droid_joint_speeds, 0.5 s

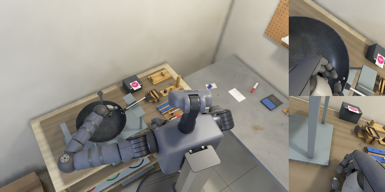R joints 37 28 -90 119 -3 -80 104, 366 17 20, 3 31 -95, 100 -7 1, 7, tips 17 31 106, 18 63 108, 7 43 74, -10 40 66, -21 39 60. L joints 32 84 -36 132 74 -55 124, 454 248 257, 23 -81 -54, -53 -57 63, 4, tips 18 -33 106, 18 -61 107, 7 -43 74, -10 -40 66, -21 -39 60. Torso joints 731. Base. Camera -417 386 1478, 58 -22 -78, -33 -94 2

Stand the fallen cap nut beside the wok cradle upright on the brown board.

[-0.02, -0.06, -0.03, -0.06, -0.06, -0.10, -0.02, 0.92, 0.000, 0.000, 0.000, 0.000, 0.000, 0.000, 0.000, 0.000, 0.000, 0.000, 0.000, 0.000, 0.000, 0.000, 0.000, 0.00, 0.00, 0.00, 0.00, 0.00, 0.00, 0.00, 0.96, 0.000, 0.000, 0.000, 0.000, 0.000, 0.000, 0.000, 0.000, 0.000, 0.000, 0.000, 0.000, 0.000, 0.000, 0.000, 0.000, 0.000, 0.000, 0.000]
